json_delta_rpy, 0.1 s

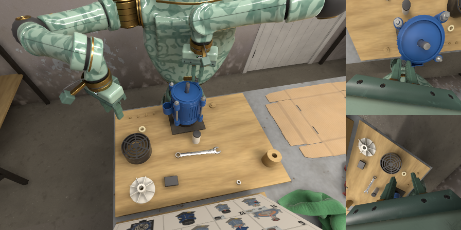R 446 -280 1033, 0 1 -100, -61 -79 0, 40. L 301 0 1016, 2 -1 -100, -23 -97 1, 12. Base. Camera 800 -112 1483, -59 2 -81, 7 100 -2

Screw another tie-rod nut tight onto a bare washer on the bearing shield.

{"left": {"position": {"x": 0.5, "y": 0.0, "z": -0.1}, "rotation": {"roll": 0.2, "pitch": 0.2, "yaw": -11.3}, "grip": 0.00}}
